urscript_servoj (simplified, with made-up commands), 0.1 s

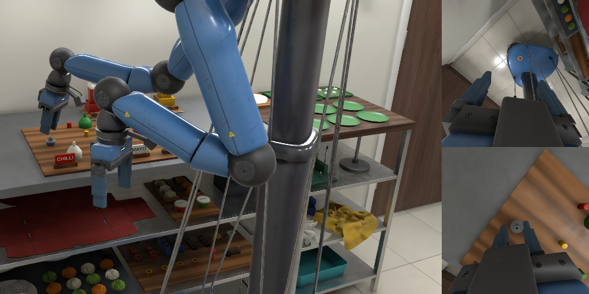R joints -7 28 70 0 -83 0, 656 -146 67, 26 3 -97, 12 -99 0, 32. L joints 0 -33 145 0 -112 0, 222 216 114, 0 0 -100, 0 -100 0, 94. Torso joints 753. Base. Camera -330 1157 673, 29 -88 -38, -94 -34 7
right: servoj([-0.1215, 0.4863, 1.2296, -0.0040, -1.4539, 0.0008])
right: rq_move(167)
left: servoj([0.0016, -0.5766, 2.5329, -0.0005, -1.9554, -0.0017])
left: rq_move(0)
set_torso([0.753])
set_base([0.000, 0.000, 0.0000])

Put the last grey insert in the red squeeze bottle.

right: servoj([-0.1199, 0.4856, 1.2240, -0.0028, -1.4470, -0.0004])
left: servoj([0.0003, -0.5760, 2.5328, -0.0006, -1.9560, -0.0005])
set_base([0.000, 0.000, 0.0006])
